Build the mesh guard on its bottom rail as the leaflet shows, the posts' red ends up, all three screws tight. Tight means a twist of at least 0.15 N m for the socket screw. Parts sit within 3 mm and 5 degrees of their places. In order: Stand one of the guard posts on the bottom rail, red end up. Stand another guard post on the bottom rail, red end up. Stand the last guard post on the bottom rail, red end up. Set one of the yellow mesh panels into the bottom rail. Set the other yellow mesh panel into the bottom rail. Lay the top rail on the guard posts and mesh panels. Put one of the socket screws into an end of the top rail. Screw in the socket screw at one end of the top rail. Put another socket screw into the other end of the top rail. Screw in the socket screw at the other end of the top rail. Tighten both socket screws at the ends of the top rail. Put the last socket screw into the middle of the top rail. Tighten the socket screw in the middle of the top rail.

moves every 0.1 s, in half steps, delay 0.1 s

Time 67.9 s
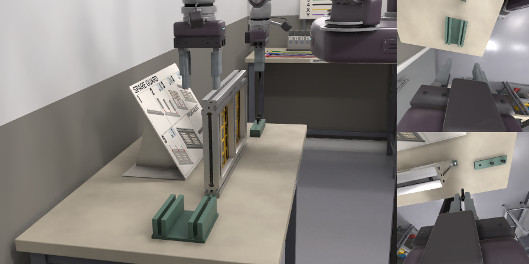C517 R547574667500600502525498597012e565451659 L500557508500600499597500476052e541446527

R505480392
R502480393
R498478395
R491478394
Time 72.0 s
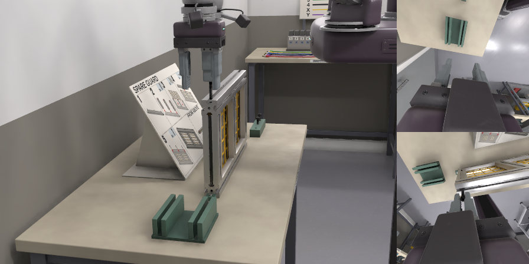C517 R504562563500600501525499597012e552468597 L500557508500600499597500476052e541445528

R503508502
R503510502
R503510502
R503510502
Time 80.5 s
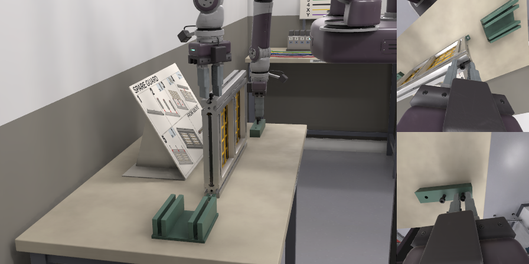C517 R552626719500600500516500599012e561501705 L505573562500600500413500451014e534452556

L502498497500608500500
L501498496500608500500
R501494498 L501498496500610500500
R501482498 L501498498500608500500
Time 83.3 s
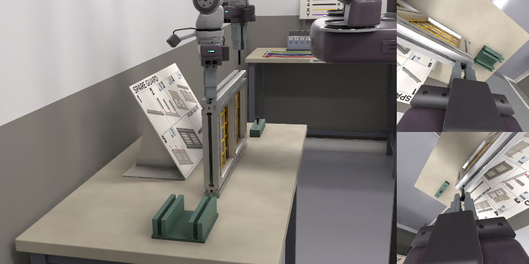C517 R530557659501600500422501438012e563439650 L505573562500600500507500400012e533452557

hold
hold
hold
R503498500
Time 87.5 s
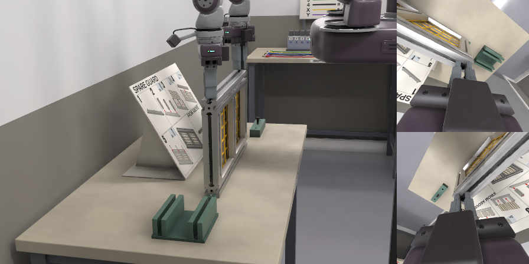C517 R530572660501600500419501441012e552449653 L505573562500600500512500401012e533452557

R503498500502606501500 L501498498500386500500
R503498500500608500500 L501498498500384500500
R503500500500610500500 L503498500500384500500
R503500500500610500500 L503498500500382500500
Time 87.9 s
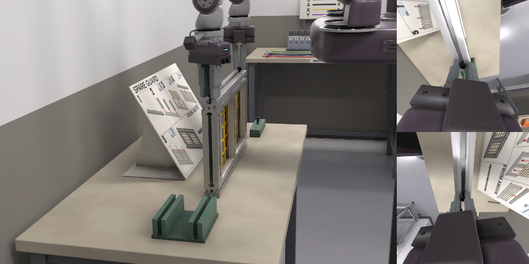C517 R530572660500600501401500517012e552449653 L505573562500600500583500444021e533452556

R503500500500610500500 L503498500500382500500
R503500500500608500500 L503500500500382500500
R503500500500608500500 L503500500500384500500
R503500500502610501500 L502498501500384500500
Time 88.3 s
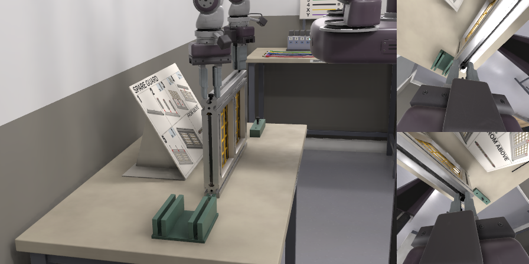C517 R530572660500600500446500584012e552449653 L505573562500600500595500530021e534452557

R503500500502610501500 L502498501500382500500
R503500500500610500500 L503498500500382500500
R503500500500610500500 L503498500500384500500
R504500498500610500500 L501498498500384500500
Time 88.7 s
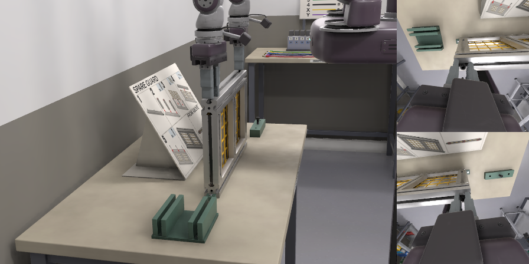C517 R529572660500600501527499596012e552449653 L505573562500600500536500593021e534452557

R504500498500610500500 L501498498500382500500
R503500500500610500500 L503498500502382501500
R501500498500610500500 L503498500502382501500
R501500498502610501500 L504498498500382500500
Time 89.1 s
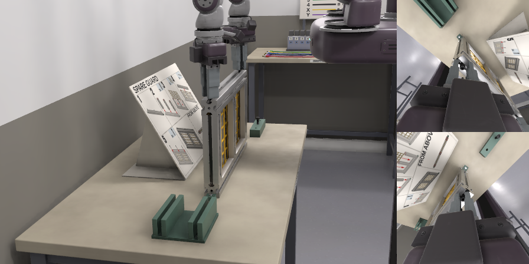C517 R530572660501600500590499544012e552449653 L505573562499600500450500587021e534452557

R503500500502610501500 L503498500500382500500
R503500500500610500500 L503498500502384501500
R501502498500608500500 L503498500502384501500
R501502498502608501500 L503500500500382500500
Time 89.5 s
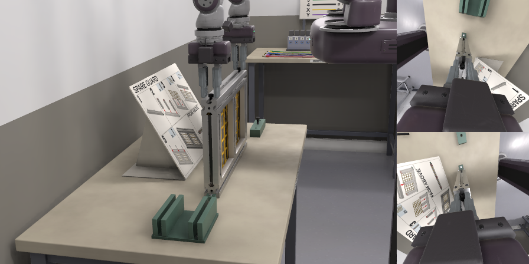C517 R530572660501600500593499463012e552449653 L505573562499600500401499515021e534452557

R503502500502610501500 L501500498500382500500
R501502498502608501500 L501498498500384500500
R501502498502608501500 L502498501500386500500
R501502498502596501500 L502498501500398500500
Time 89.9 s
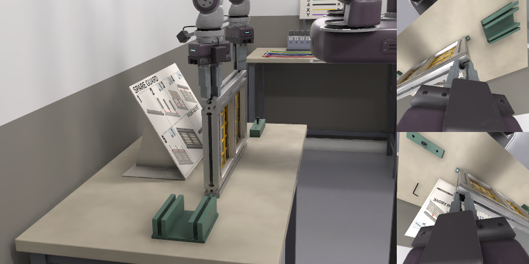C517 R530572660501600501536500407012e552449653 L505573562500600500426500433021e534452557

R503502500500558500500 L503498500500438500500
R502502501500520500500 L501498498500478500500
hold
R501502498
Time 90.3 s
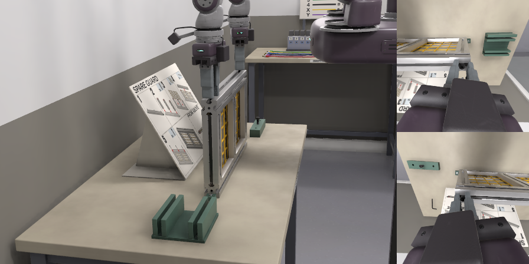C517 R530572660501600501500501400012e552449653 L505573562500600500457500410021e534452557

hold
hold
L503498502
hold
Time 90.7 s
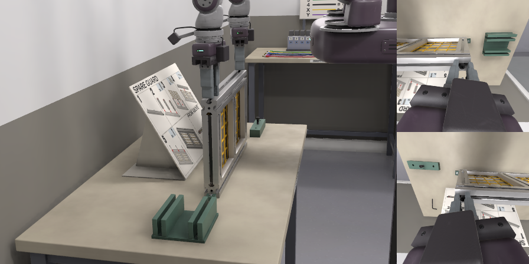C517 R530572660501600501499501400012e552449653 L505573562500600500457500410021e534452557

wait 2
R503498500
hold
R501498498500500500500
hold
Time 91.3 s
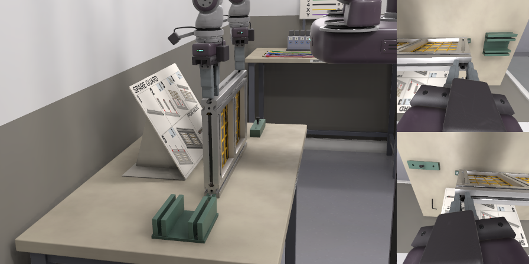C517 R530572660501600501500501400012e552449653 L505573562500600500457500410021e534452557

R501500498499482502510 L503500500500518500479
R501500498499438502509 L504500498500562500500
R502502501500402500500 L504500498500598500500
R502500501500386500500 L503500500500614500500
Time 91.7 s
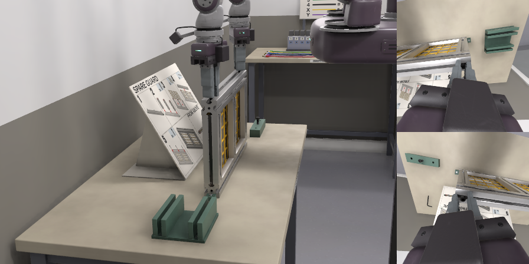C517 R530572660500600500520500402022e552449653 L505573562500600500439500421011e534452557

R503498500500382500500 L503500500500616500500
R501498498500382500500 L502500497500616500500
R501498498498382499500 L502500497502618501500
R504498498498384499500 L503500500500618500500
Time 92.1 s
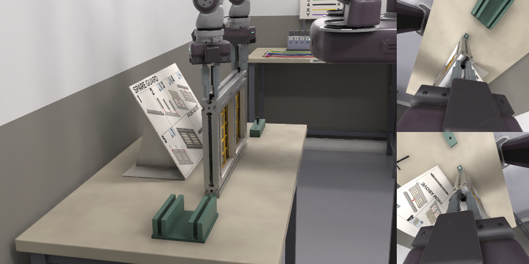C517 R529572660500600501588500453021e552450653 L505573562500600500400500496011e534452557

R504498498500384500500 L503500500500616500500
R503500500500382500500 L501500498500618500500
R503498500500384500500 L501500498500616500500
R503498500500382500500 L503500500500618500500
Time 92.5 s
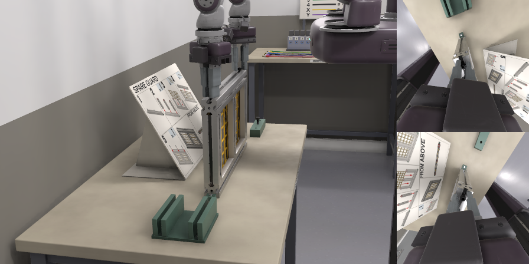C517 R530572660500600501592500539021e553450653 L505573562500600500434500575011e534452557

R501498498500382500500 L503500500500618500500
R500498500498382499500 L501500498500618500500
R502498501501384498500 L501500498500616500500
R503500500500384500500 L503500500500616500500
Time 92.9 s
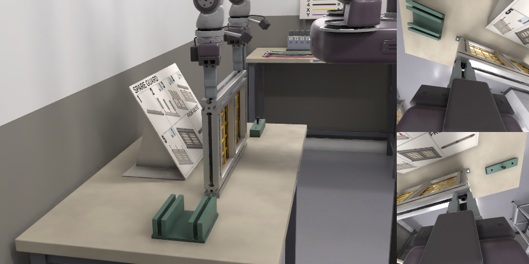C517 R530572660500600500526500597021e553450653 L505573562500600500518500598011e534452557

R501498498500382500500 L503500500500618500500
R501498498500382500500 L503500500500618500500
R503498500500384500500 L503500500500616500500
R503498500500382500500 L503500500500618500500
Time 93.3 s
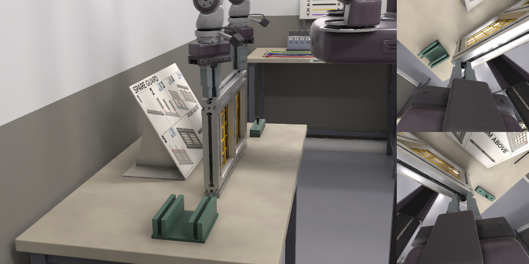C517 R530572660500600500441500581021e553450653 L505573562500600500588500548011e534452557

R502498501500382500500 L503500500500618500500
R503498500500384500500 L503500500500618500500
R503498500500382500500 L503500500500618500500
R503500500500382500500 L503500500500618500500
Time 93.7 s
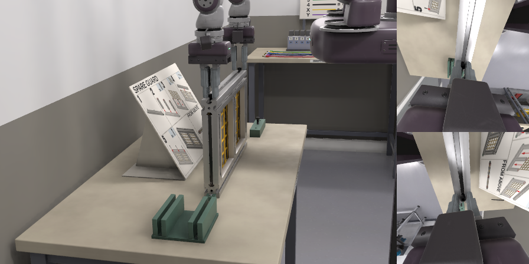C517 R530572660500600500400500505021e553450653 L505573562500600500592500461011e534452557

R503500500500384500500 L503500500500614500500
R503498500500386500500e493498502 L503500500500614500500e498502499
R503498500500408500500 L503500500500594500500
R503498500500450500500 L503500500500550500500
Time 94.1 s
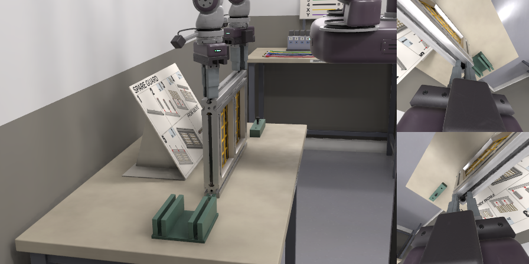C517 R530572660500600501432501426021e553449653 L505573562500600500529500404011e534452557

hold
hold
hold
R501500498500548500479 L503498500500452500510
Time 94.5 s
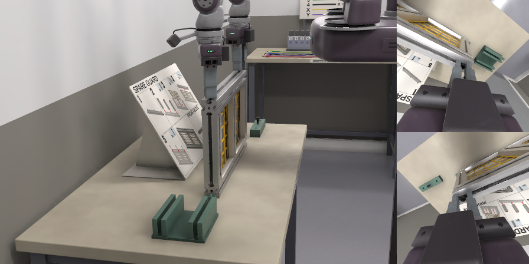C517 R530572660501600501450501413021e552449653 L505573562500600500507500400011e534452557

R501500498500596500500 L503498500500406500500
R503500500500612500500 L503500500500388500500
R503500500502618501500 L501500498500382500500
R503498500502618501500 L501498498500382500500
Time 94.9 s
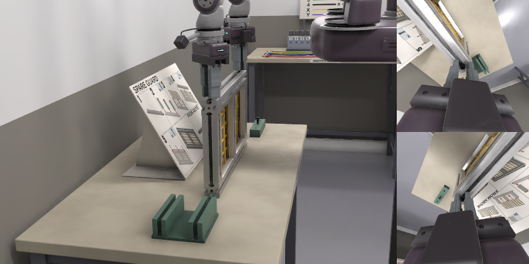C517 R530572660501600500411501454012e552449653 L505573562500600500560500420021e534452557

R503498500500618500500 L503498500500382500500
R502498501500616500500 L503498500500384500500
R503498500500616500500 L503498500500384500500
R503498500500618500500 L503498500500382500500
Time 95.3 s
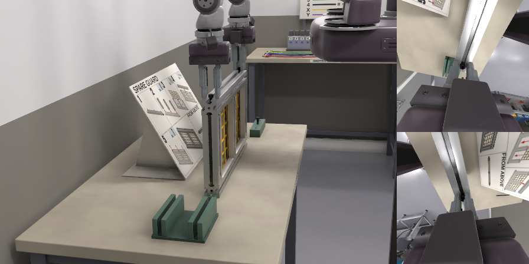C517 R530572660500600500409500541012e552449653 L505574562500600500600500496021e534452556

R503498500502618501500 L503498500500382500500
R503498500500616500500 L502498501500384500500
R503498500500616500500 L502498501500384500500
R503498500500618500500 L503498500500382500500
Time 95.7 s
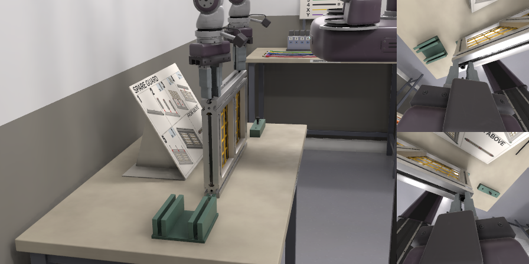C517 R530572660500600500474500597012e553450653 L505573562500600500566500576021e534452557

R503498500500616500500 L503498500500384500500
R501498498500618500500 L501498498500384500500
R501498498502618501500 L501498498500384500500
R503498500502618501500 L503498500500382500500
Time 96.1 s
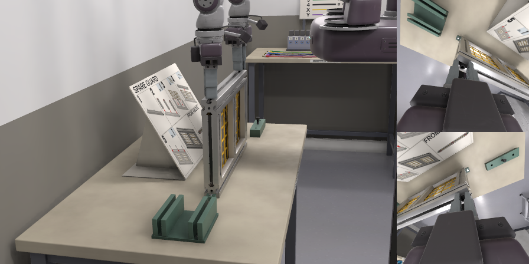C517 R530572660501600500560499580012e553450653 L505573562500600500482500598021e534452557

R504498498500618500500 L503498500500382500500
R502498497500618500500 L503498500502382501500
R501498498500616500500 L503500500502384501500
R503498500500618500500 L504500498500382500500
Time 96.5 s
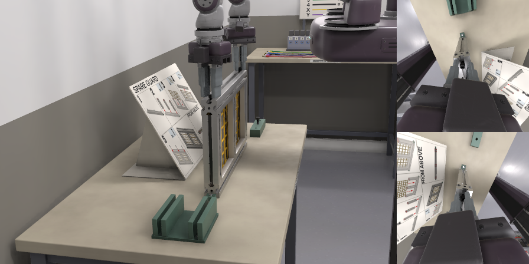C517 R530572660501600500600499504012e553450653 L505573562500600500412500548021e534452557

R503498500502616501500 L501498498500382500500
R501498498502618501500 L501498498500382500500
R501498498500618500500 L501498498500382500500
R501498498500614500500 L503498500500386500500
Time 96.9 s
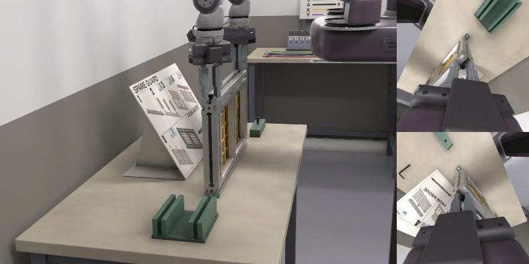C517 R530572660501600501566500425012e553450653 L505573562500600500408500461021e534452557

R501498498502602501500 L503498500500398500500
R501498498502564501500 L503498500499436502500
hold
L501500498500498500500
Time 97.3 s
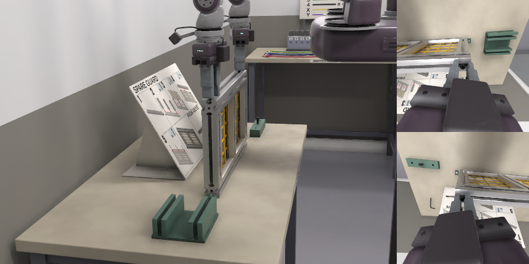C517 R530572660501600500501500400012e553450653 L505573562500600500456500410021e534452557

R502498501500500500500 L501500498
hold
R501498498500492500510 L503498500500508500478
R503498500500452500500 L503498500500548500500
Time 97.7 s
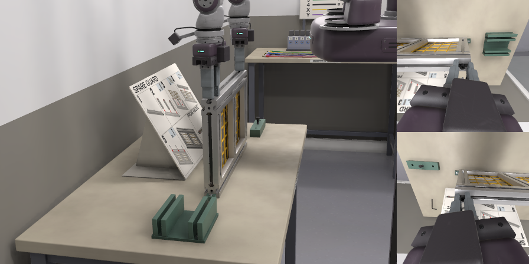C517 R530572660501600500499500400012e553450653 L505573562500600500457500410021e534452557

R503498500500410500500 L503498500500590500500
R503498500500390500500 L503498500500610500500
R503498500500384500500 L503498500500616500500
R503500500500384500500 L503498500500618500500
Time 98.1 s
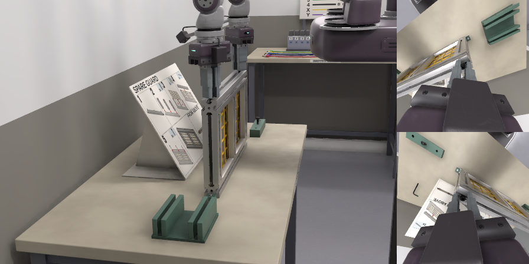C517 R530572660501600501554500416022e553450653 L505573562500600500415500448012e534452557

R503500500498382499500 L503498500500618500500
R503498500498382499500 L503498500500618500500
R503498500500382500500 L503498500500618500500
R503498500500382500500 L503498500500618500500
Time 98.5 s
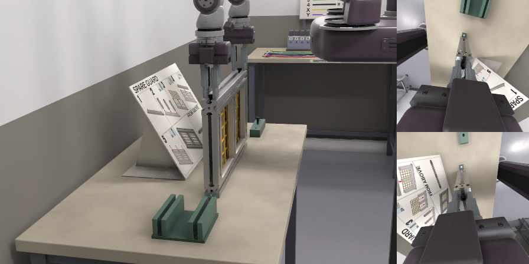C517 R529572660501600501599499489022e553450653 L505573562499600500406499534012e534452557

R503498500498384499500 L503498500500616500500
R503498500498382499500 L503498500500618500500
R503500500500382500500 L503498500498618499500
R503500500500382500500 L503498500498618499500
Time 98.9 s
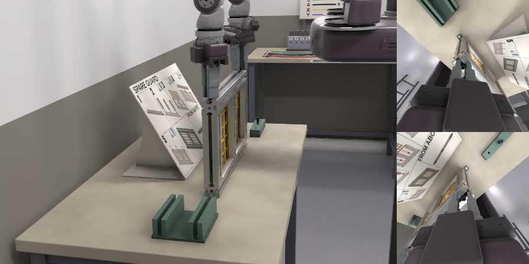C517 R530572660501600500571499570022e553450653 L505573562499600500467499594012e534452557

R503498500500382500500 L503498500500618500500
R503498500500382500500 L503498500500618500500
R503498500500384500500 L503498500500616500500
R503498500500382500500 L503498500500616500500
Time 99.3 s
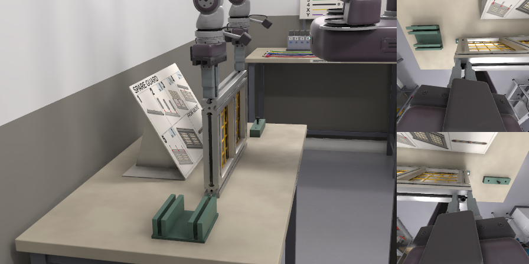C517 R530572660500600501489499599022e554450653 L505573562500600500553500585012e534452557

R503498500500382500500 L503498500500616500500
R502498501500384500500 L503498500500618500500
R500498500500384500500 L503498500500618500500
R501498498500382500500 L503498500500618500500
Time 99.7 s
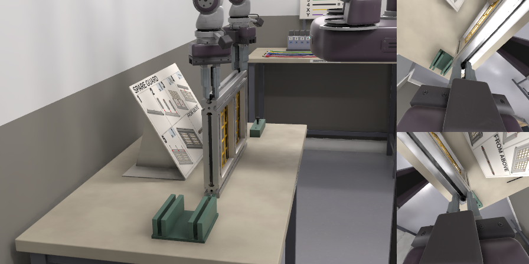C517 R530572660500600500416500554022e554450653 L505574562500600500599500512012e534452557

R504498498500382500500 L503498500500618500500
R503498500500382500500 L501496498500618500500
R503498500500384500500e492498501 L501496498500616500500e501500498
R503498500500386500500 L501496498502614501500
